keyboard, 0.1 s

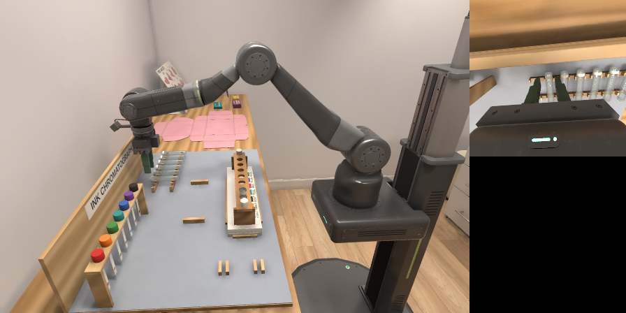R -301 456 830, -2 100 -1, -3 1 100, 29. Base. Camera 539, -1 46 89, 100 3 0

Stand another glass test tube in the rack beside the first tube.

> a1 f4 w1
